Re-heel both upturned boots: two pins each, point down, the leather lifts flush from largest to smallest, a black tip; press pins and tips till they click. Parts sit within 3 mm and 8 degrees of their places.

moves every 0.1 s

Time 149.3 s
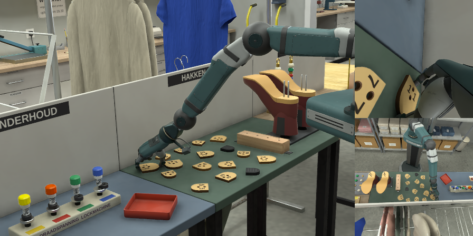C516 R470659645489586550402500478042t515507624i515586625m506544568e559547606

hold
R500500500500500501500t500503500i501497500
R500498500t500501500i500499500
R499494500497502500500t500499500i500501500
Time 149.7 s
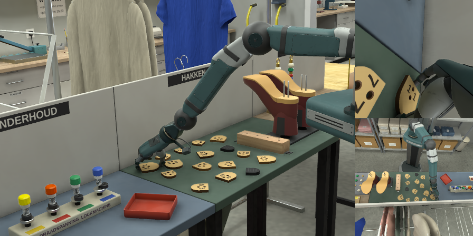C516 R470658645489586550402500479043t515507624i515587625m506544568e559546606

R499489500494505499500t500497500i500503500
R499491502488511498500t500495500i500505500
R498495503483517498500t500492500i500508500m500500503
R498499503481521499500t500494500i500505500m500500504
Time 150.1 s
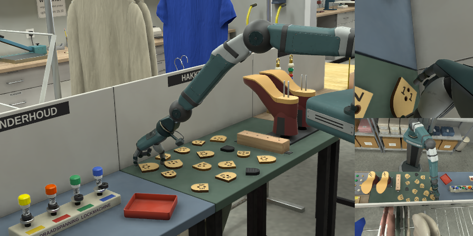C516 R469656645499594533400500498052t515501624i515593625m506543570e559545606

R498499503481523501500m500500505
R499499503482523502500
R499499503482524504500m500500502
R499499503483524506500
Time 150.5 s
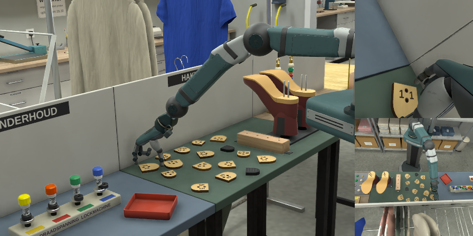C516 R469656645501600505406500534055t515499624i515594625m506543574e560548608

R500500503484524507500
R501500503484524508500
R502500502485524509500
R502500502486523512500
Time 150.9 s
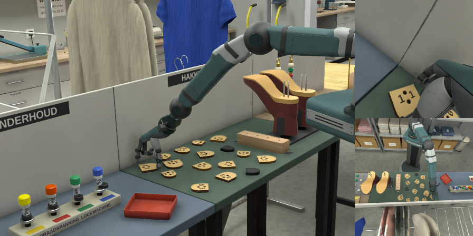C516 R469656645486598484424500565055t515499624i515594625m506543574e560547610

R502501502486523513500
R502501501486522515500
R503502501487520517500
R503502500488519519500
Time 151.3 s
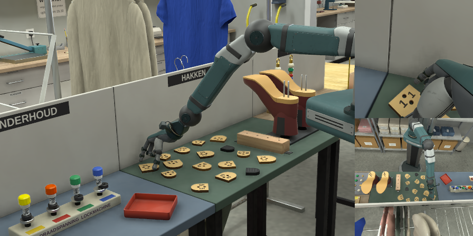C516 R468656645457587474448500586055t515499624i515594625m506543574e561545611

R503502500488517520500
R503503500489515522500
R503503500490513523500
R502503500492510521500
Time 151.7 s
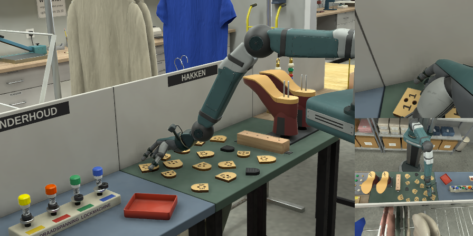C516 R468656645427563475468500595055t515499624i515594625m506543574e561549611

R502503500494507518500
R501502500497504512500
R500501500499502506500
R500500500499501503500
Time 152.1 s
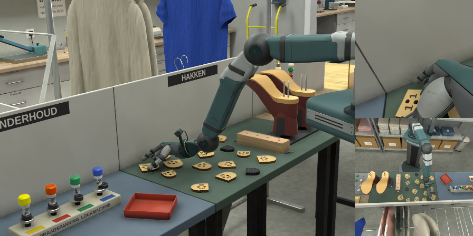C516 R468656645417550477473500596055t515499624i515594625m506543574e560555611

hold
hold
hold
R501505501
R501509502
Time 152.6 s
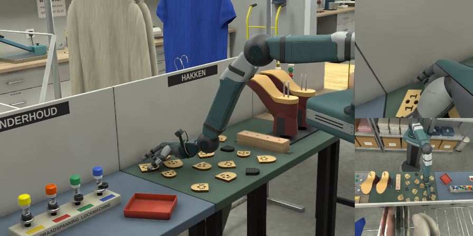C516 R468656645416550477474500596055t515499624i515594625m506543574e560556611

R500510502
R500508501
R501504501
Rm500500501
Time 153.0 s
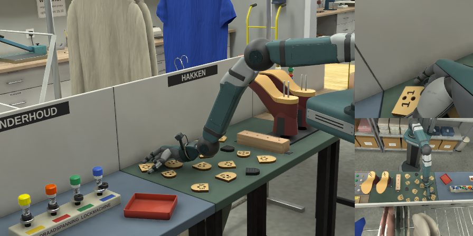C516 R468659646416550477474500597055t515499624i515594625m506543574e561559611

hold
hold
R500503499m500501501
hold
hold
R500502499
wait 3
Rt500507500i500495500
hold
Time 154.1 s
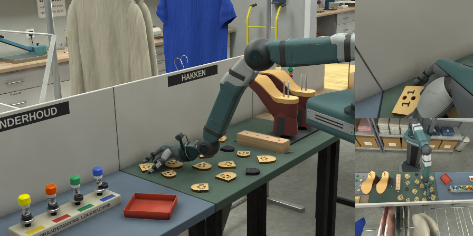C516 R468659646416550477474500597053t515500624i515593625m506544574e561559612

Ri500495500
Rt500506500i500495500
Rt500506500i500495500
Ri500495500
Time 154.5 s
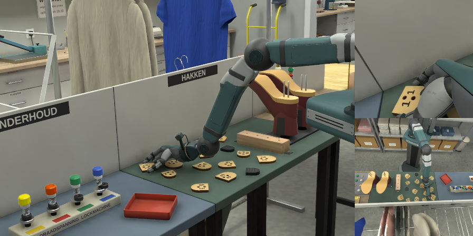C516 R468659646416550477474500597042t515508624i515586625m506544574e561559612

Rt500505500i500495500
Rt500501500i500498500
Rt500504500i500495500m500500498
Rm500500497
Rt500505500
Rm500500497
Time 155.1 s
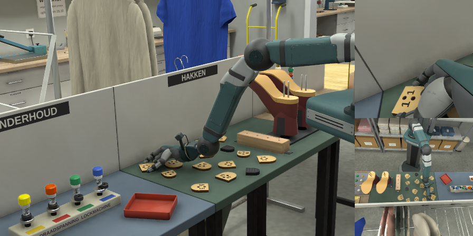C516 R468659646416550477474500597039t515510624i515584625m506544572e561559612

Rm501500497
Rm501500497
hold
hold
hold
R500501499
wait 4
R500500500
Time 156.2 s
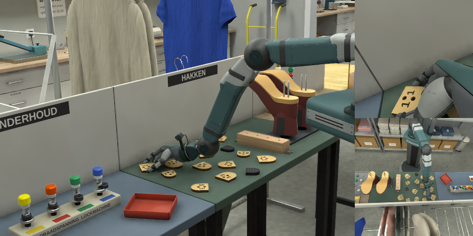C516 R468659646416550477474500597040t515510624i515584625m507544569e561559611

R500498500
R501489500500500500500
R504479501
R516470508500502500500
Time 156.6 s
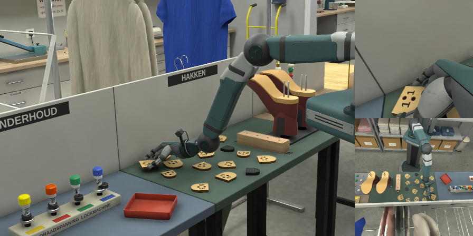C516 R469655646416550478474500597039t515510624i515584625m507544568e561554612

R529466516500504500500
R539467523500506500500
R545471525500507500500
R547473526500508500500
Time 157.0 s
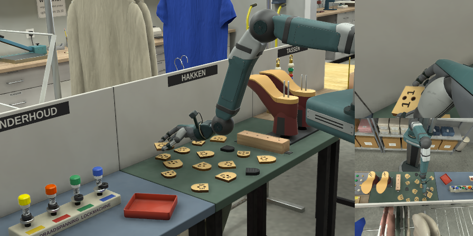C516 R485641655415550485482500598039t515510624i515584625m507544568e566537617

R547473527499508500500
R548472528500509500500
R549473527500509500500
R549473527500509500500
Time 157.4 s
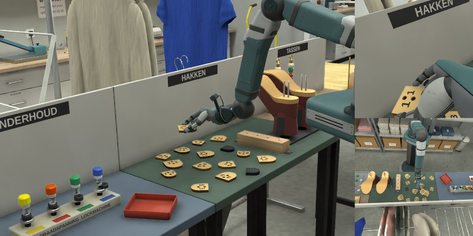C516 R505629667414550496495500600039t515510624i515584625m507544568e576522623

R548472528500510500500
R548473528500510500500
R548473528500510500500
R549473528500510500500
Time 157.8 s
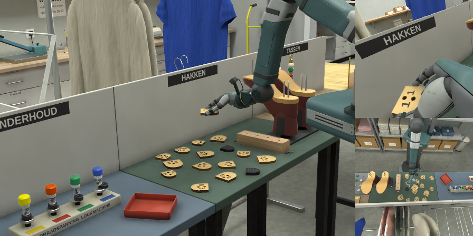C516 R526617679414550508510500600039t515510624i515584625m507544568e588510626

R549473528500511500500
R549473528500511500500
R548472528500511500500
R548472527500511500500
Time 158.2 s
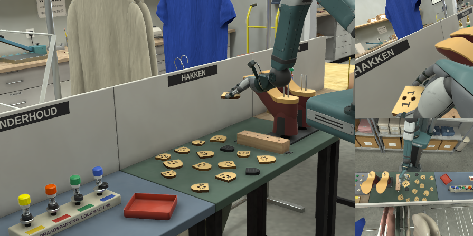C516 R547606691416550522525500597039t515510624i515584625m507544568e602499626

R549473527500511500500
R549473528500511500500
R549475529500511500500
R551482529500511500500
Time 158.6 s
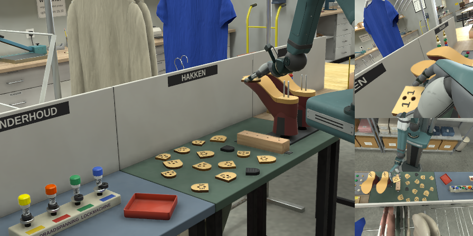C516 R568594703421550535541500591039t515510624i515584625m507544568e615491623

R552490530500512499500
R553496531500512500500
R555500531500512500500
R555501531500512500500
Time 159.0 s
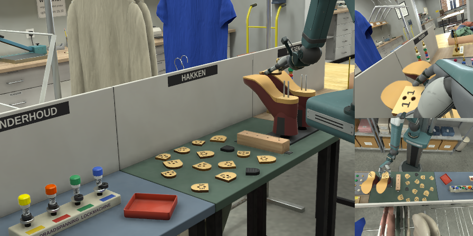C516 R590591716428550548556501583039t515510624i515584625m507544568e624490625

R555501531500511500500
R555501531501511499500
R554501530501511499500
R550504528500510500500
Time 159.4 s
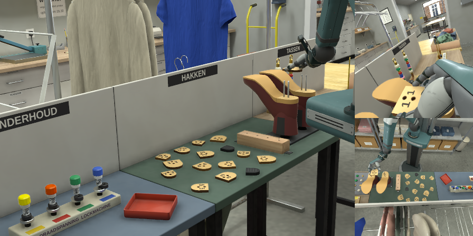C516 R613592729437550560569500573039t515510624i515584625m507544568e632493630

R544508524500508500500
R528512515500505500500
R513514506
R505510501
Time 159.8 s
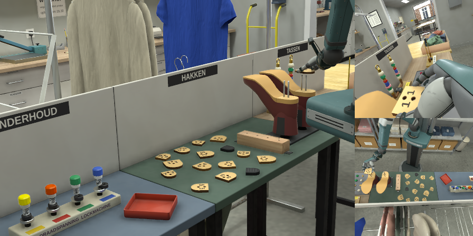C516 R625597736442550564574501567039t515510624i515584625m507544568e636498636

hold
R501500500500500500500
hold
hold
R500500500500500499500
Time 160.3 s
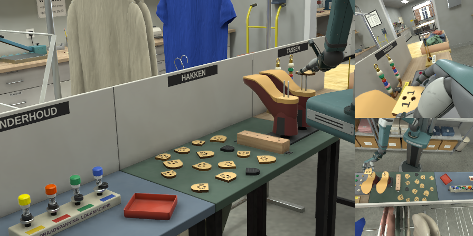C516 R626597736442550564575500567039t515510624i515584625m507544568e636498636

R500500500499499497500
R499499500498498495500
R499499501498497493500
R498500501498496492500
